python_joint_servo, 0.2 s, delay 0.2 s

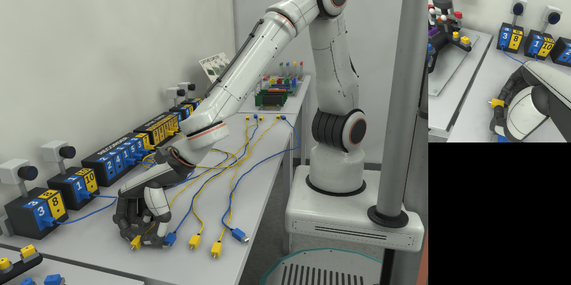R joints -53 10 121 -63 29 109, 457 449 -2, 1 38 -93, 99 -14 -5, 1, tips 24 50 154, 26 83 156, 9 61 102, -14 57 92, -30 56 82. Torso joints 344. Base. Camera 86 891 429, 35 -87 -36, -94 -34 -8
arm.servo_j([-0.932, 0.170, 2.108, -1.101, 0.509, 1.897])
arm.gripper.move(0.001)
arm.move_thumb(0.024, 0.050, 0.154)
arm.move_index(0.026, 0.083, 0.156)
arm.move_middle(0.009, 0.061, 0.102)
arm.move_ring(-0.014, 0.057, 0.092)
arm.move_little(-0.030, 0.056, 0.082)
torso.move(0.344)
base.move(0.000, 0.000, 0.000)

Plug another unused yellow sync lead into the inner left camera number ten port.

arm.gripper.move(0.000)
arm.move_thumb(0.025, 0.052, 0.153)
arm.move_index(0.026, 0.080, 0.155)
arm.move_middle(0.009, 0.061, 0.096)
arm.move_ring(-0.014, 0.058, 0.085)
arm.move_little(-0.029, 0.057, 0.077)
